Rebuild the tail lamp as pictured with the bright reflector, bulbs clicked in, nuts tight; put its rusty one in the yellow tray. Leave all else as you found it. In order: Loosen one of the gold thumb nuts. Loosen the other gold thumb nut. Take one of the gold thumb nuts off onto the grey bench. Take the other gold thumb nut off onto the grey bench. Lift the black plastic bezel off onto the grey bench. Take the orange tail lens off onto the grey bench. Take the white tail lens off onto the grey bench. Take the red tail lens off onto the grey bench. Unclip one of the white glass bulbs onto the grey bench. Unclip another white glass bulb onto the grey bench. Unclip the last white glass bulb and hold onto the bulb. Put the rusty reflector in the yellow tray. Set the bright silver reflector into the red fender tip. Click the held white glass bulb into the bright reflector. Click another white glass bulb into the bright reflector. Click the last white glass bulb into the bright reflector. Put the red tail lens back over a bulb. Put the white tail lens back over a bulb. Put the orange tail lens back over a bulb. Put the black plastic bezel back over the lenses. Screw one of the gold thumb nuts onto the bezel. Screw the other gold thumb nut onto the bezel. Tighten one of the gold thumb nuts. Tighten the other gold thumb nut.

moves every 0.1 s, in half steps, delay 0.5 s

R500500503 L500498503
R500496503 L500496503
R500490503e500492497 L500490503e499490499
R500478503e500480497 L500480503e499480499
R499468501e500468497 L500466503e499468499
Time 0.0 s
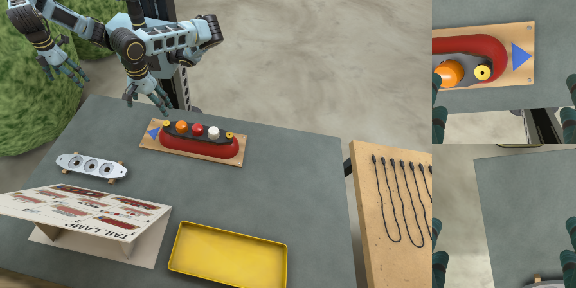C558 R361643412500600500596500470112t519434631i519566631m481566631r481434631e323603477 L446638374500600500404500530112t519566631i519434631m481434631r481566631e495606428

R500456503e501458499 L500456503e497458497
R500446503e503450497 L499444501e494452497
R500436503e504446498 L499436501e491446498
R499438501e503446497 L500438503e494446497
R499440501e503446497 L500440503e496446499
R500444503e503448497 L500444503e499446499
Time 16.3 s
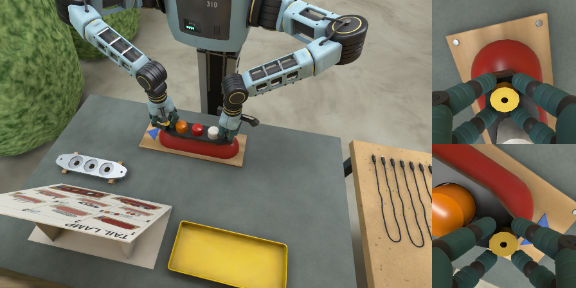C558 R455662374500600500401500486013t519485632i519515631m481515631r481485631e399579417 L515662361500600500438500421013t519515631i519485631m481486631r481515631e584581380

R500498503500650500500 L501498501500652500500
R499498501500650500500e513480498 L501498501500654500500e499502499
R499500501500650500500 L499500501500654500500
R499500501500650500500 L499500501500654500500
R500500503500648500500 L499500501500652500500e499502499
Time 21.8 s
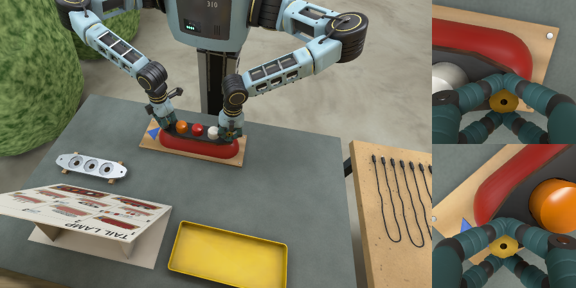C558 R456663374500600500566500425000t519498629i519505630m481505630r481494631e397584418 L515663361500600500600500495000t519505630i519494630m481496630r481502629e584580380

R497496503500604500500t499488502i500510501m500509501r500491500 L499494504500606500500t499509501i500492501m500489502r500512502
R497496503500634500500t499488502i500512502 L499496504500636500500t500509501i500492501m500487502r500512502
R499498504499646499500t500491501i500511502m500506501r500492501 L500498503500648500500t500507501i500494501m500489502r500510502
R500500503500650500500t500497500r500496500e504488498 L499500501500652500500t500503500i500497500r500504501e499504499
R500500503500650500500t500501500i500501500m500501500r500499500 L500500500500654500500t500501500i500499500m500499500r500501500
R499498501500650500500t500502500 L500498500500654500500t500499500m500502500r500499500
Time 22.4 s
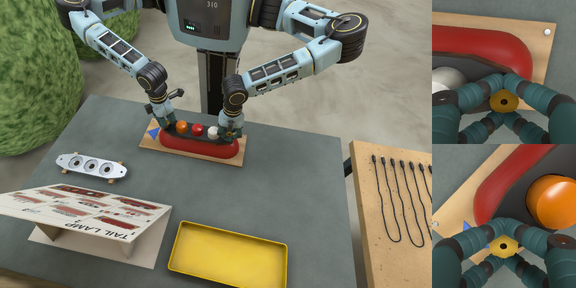C558 R456662374500600500548500412000t519493630i519506629m481508630r481493630e398583418 L515662361500600500596500473000t519508630i519492630m481495629r481506629e584580380

R500498503500650500500r500501500 L500498503499654501500e496500499
R500498503500650500500i500498500 L500498503499652501500r500499500
R500500503500650500500e507488498 L500498503499652501500r500499500
R500500503500650500500 L499498501500652500500
R500498503500650500500 L499498501500652500500
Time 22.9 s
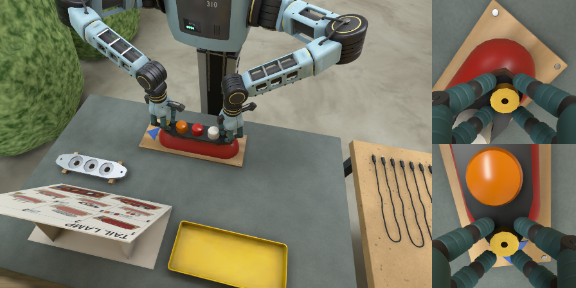C558 R455662374500600500448500415016t518485631i519517631m481515631r481485631e398580418 L515662361500600501523501403014t519516631i519485631m481483631r481516631e584581380

R499498501500650500500e510482498 L500500503500654500500e499500499
R497498503500652500500 L500500503499654501500
R499498501500652500500 L500498503499654501500
R500500503500650500500 L500498503500652500500
R500500503500650500500e514482496 L500498503500652500500e497500500
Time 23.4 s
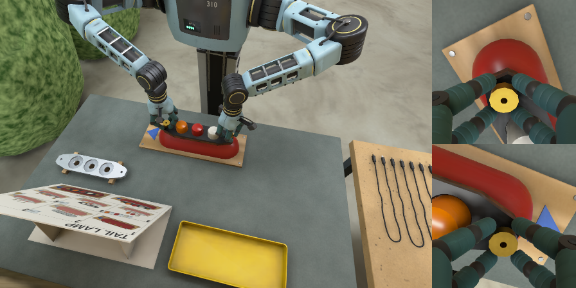C558 R455662374500600500400500507013t518485631i519515631m481514631r481485631e399578418 L515662361500600500423500436013t519515631i519485631m481485631r481515631e584582380

R500498503500650500500 L499498501500652500500
R500498503500650500500 L499498501500652500500
R500498503500650500500 L500500503500652500500
R500500503500650500500e518478498 L500500503501654501500e500502500
R499500501501650499500 L500498503501654501500
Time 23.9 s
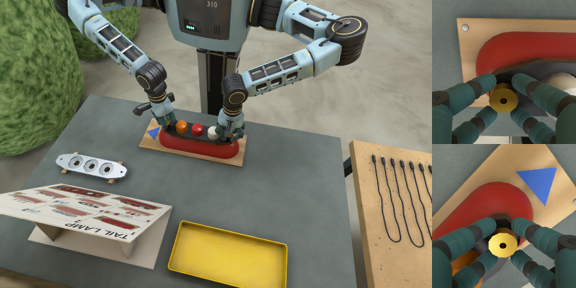C558 R455662374500600500461500592013t518485631i519515631m481514631r481485631e401574418 L515662361500600500409500541013t519515631i519485631m481485631r481515631e585582380

R499498501501650499500 L500498503500654500500
R499498501501650499500 L499498501500652500500e499500499
R500498503500650500500 L499500501500652500500
R500498503500642500500 L499500501500644500500
R500500503500602500500 L500498503500604500500
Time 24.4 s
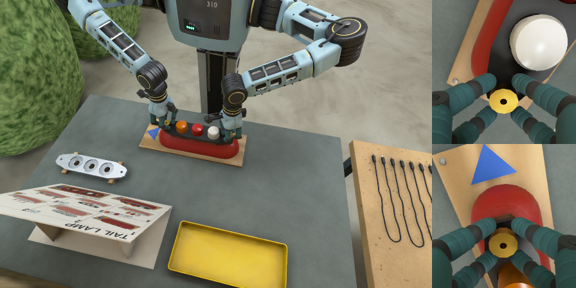C558 R455662374500600499563501577013t518485631i519515631m481514631r481485631e404569417 L515662361500600500496500600013t519515631i519485631m481485631r481515631e585583380

R499498501
R499500501500520500500 L500498503500522500500
hold
hold
hold
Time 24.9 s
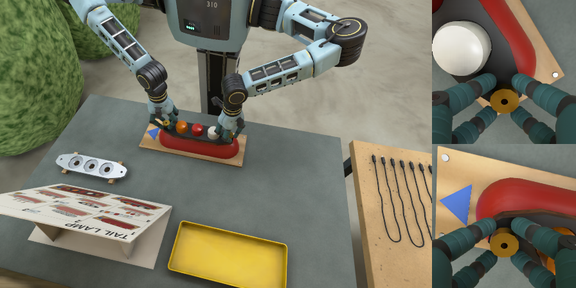C558 R455662374500600500598500482013t518485631i519515631m481514631r481485631e409564418 L515662361500600500586500550013t519515631i519485631m481485631r481515631e585583380

hold
R500500503500496500500t500505500i500495500m500495500r500504500 L500500503500496500500t500495500i500504500m500505500r500495500
R500500503500490500500 L500502503500490500500
R500500503500476500500t500505500i500495500m500495500r500504500 L499502501500476500500t500495500i500504500m500505500r500495500
R497500503500456500500t500505500i500495500m500495500r500505500 L499500501500456500500t500495500i500504500m500506500r500495500e494494497
R497500503500422500500t500505500i500495500m500495500 L499500501499420499500t500495500i500504500m500506500r500495500
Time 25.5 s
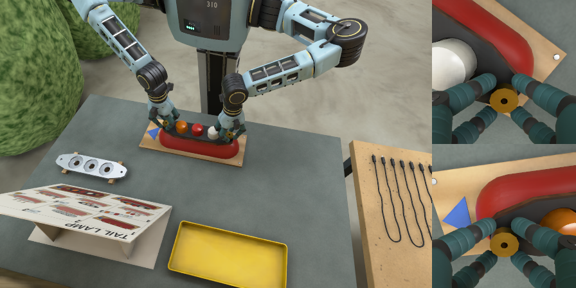C558 R455662374500600500595500467013t518485631i519515631m481514631r481485631e409564417 L515662361500600500593500536013t519515631i519485631m481485631r481515631e585583380

R497500503500390500500t500505500i500495500m500495500r500505500 L500498503499388499500t500495500i500504500m500506500r500495500
R500498503500366500500r500505500 L500498503500364500500i500504500
R500498503500356500500t500503498i500494497m500495498r500505498e484522499 L500498503500354500500i500504500e497496500
R500500503500354500500t500507496i500487493m500488494r500511494 L499500501500350500500t500493497i500507497m500510495r500492496
R500500503500352500500t500512493i500481489m500482489r500518489 L499500501500350500500t500488494i500514493m500518491r500484492
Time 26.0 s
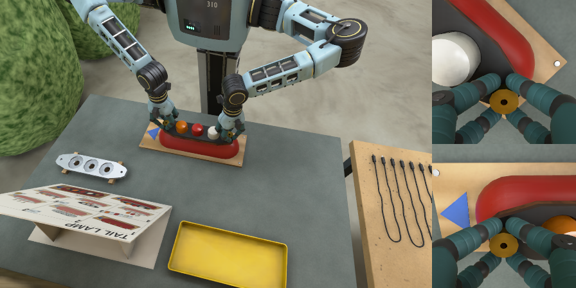C558 R455662374500600500600500491000t518493631i519508631m481508631r481491631e408565417 L515662361500600500582500557001t519508631i519490631m481492632r481508631e585583380

R499498501499352499500i500481489m500482489 L499498501500350500500t500485492i500519489m500523487r500479488
R499498501497352500500t500512494i500481490m500482490r500518490 L500498503499350499500m500522488r500480489e499498499
R499498501497354500500 L500498503499350499500
R499498501499352501500 L499498501499350499500e496492499
R499498501500352500500 L499498501500350500500
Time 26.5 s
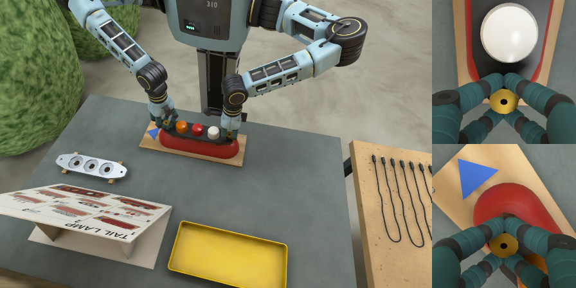C558 R456662374500600500561500579000t519495630i519506631m481505631r481493631e404570417 L515663361500600500494500600000t519505631i519493631m481494632r481506631e585583380

R499498501500352500500e492516500 L499498501500350500500
R499498501500352500500 L499498501499348499500
R500498503500352500500 L499498501499348499500
R500498503500354500500 L499498501499350499500e496494499
R500498503499354499500 L500498503499350499500
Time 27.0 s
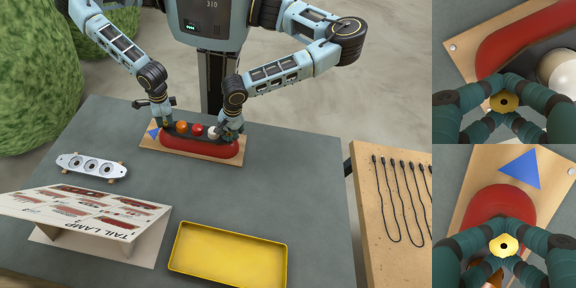C558 R455662374500600500459500591000t519496630i519506631m481504630r481493630e401575417 L515663361500600500409500541000t519505631i519494630m481496631r481502630e584582380

R500498503499352499500e493512502 L500498503499350499500
R499498501500352500500 L500498503500350500500
R500498503500352500500 L500498503500350500500
R500498503500352500500 L500498503500350500500e496496499
R500498503500352500500 L500498503500348500500
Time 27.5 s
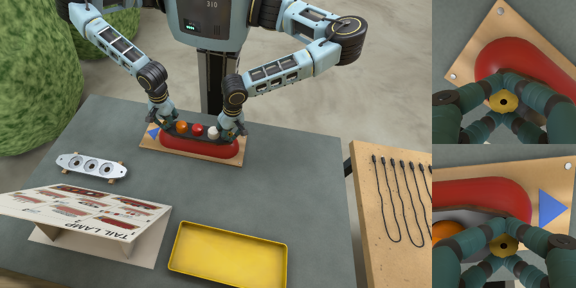C558 R455662374500600500400500508000t519496630i519506631m481504630r481493630e400578417 L515663361500600500422500438000t519505631i519494630m481496632r481502630e584581380

R500498503500352500500e497508500 L500498503499348499500
R500498503500352500500 L500498503500350500500
R499498504500354500500 L500498503500350500500
R499498504500354500500 L500498503500350500500e496494499
R499498504500360500500 L500498503500358500500
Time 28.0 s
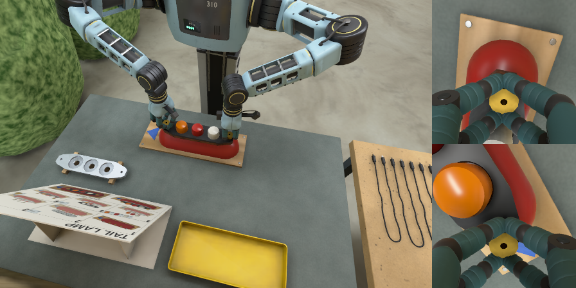C558 R455662374500600500445500416000t519496630i519506631m481504630r481493630e398581418 L515662361500600500519500402000t519505631i519494630m481496632r481502630e584581380

R499498501500400500500 L500498503500398500500
R500498503500444500500 L500498503500444500500
hold
Rt499507497i500486493m500488494r500512494
hold
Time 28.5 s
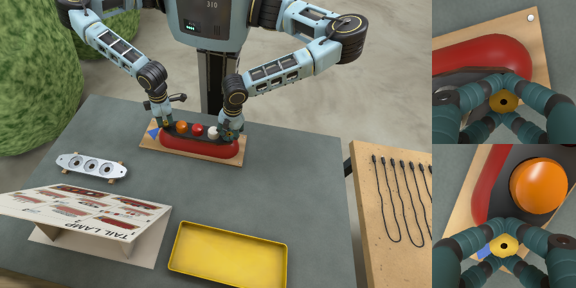C558 R455662374500600500546500411000t519496630i519506631m481504630r481493630e397583418 L515662361500600500596500471000t519505631i519494630m481495632r481502630e584580380

Li500516491
R497498503500506500500t500506497i500488494m500490495r500511495 L499498504500506500500t499491495i500514493m500517490r500487492
R497498503500514500500t500500499i500496497m500498498r500504498 L499496504500514500500t499499498i500505497m500507495r500497497
R499498504500544500500t500493500i500505499m500507500r500496500e504492498 L499496504500544500500t499509501i500494501m500494499r500508501
R499498504500586500500t500491501i500508500m500510501r500492501 L499496504500586500500t499512502i500490502m500489501r500512502
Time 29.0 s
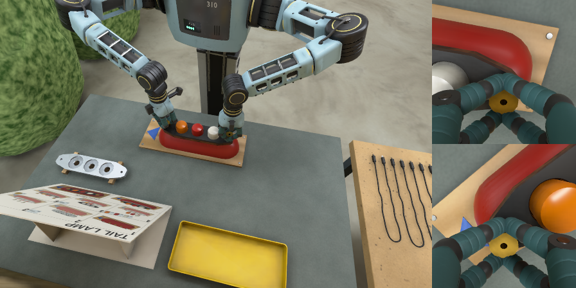C558 R456662374500600500566500425000t519495630i519507631m481504630r481493630e397584418 L515662361500600500600500495000t520502630i519496630m481496631r481502630e584580380

R499498504500620500500t500492501i500508501r500493501 L499496504500624500500t499513502i500489502m500487501r500513502
R500498503499640499500i500507501m500506501 L500498503500644500500t499510501i500490501m500489501r500511501e499500499
R500498500499648499500 L500500503500650500500t500503500i500496500m500494500r500505500
R499498501500650500500i500501500m500501500e508488497 L500500500500652500500t500499500i500500499m500499500r500501500
R499500501500650500500 L499500501500652500500i500502500m500502500r500498500
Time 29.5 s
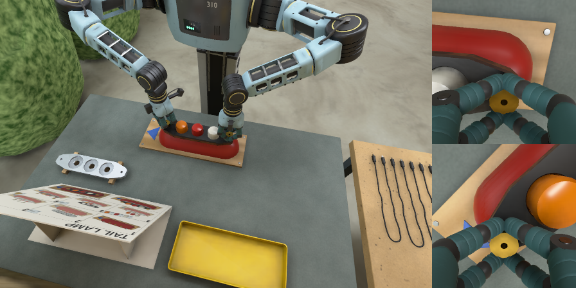C558 R455662374500600500548500412003t519490630i519510630m481509630r481490630e397583418 L515662361500600500596500473001t519509630i519492630m481493630r481508630e584580380

R499500501500650500500i500499500 L500498503500654500500
R500498503500650500500i500499500 L500498503500654500500e499500499
R500498503500650500500 L500498503500652500500
R500498503500650500500e507486498 L499498501499652501500
R500500503500650500500 L499498501499652501500
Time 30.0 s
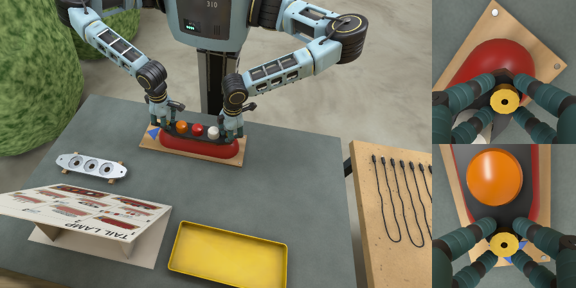C558 R455662374500600500448500415014t519485631i519516631m481515631r481486631e398581418 L515662361500600500523500403014t519515631i519485631m481484631r481516631e584581380

R500498503500650500500 L500500503499654501500
R500500503500650500500e510484498 L500500503500654500500e499502499
R500500503500652500500 L500500503500654500500
R499498501500652500500 L499498501500652500500
R499498501500650500500 L500498503500652500500e499500499
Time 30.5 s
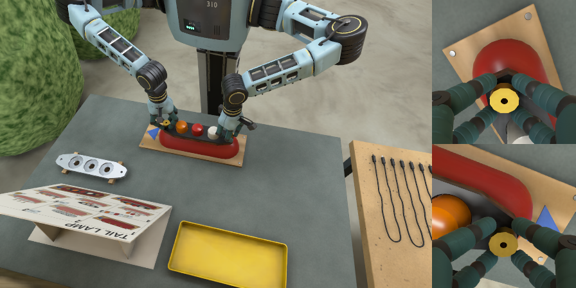C558 R455662374500600500400500507013t519485631i519515631m481515631r481486631e399578418 L515662361500600500423500436013t519515631i519486631m481485631r481515631e584582380

R500498503500650500500 L500498503500652500500
R500498503500650500500e515478498 L500498503500652500500
R500500503500650500500 L500498503501654501500
R499498501500650500500 L499498501501654501500e500500500
R499498501500650500500 L499498501501654501500
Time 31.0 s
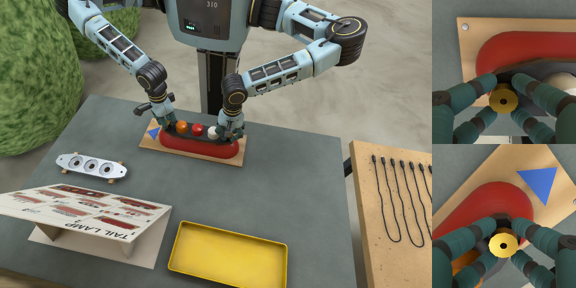C558 R455662374500600500461500592013t519485631i519515631m481515631r481486631e401575418 L515662361500600500409500541013t519515631i519486631m481485631r481515631e584582380

R499498501500650500500 L499500501500652500500
R500500503501650499500 L499498501500652500500e499500499
R500500503500650500500 L500500503500652500500
R500500503500650500500e525472499 L500500503500652500500
R499498501500624500500 L500500503500626500500
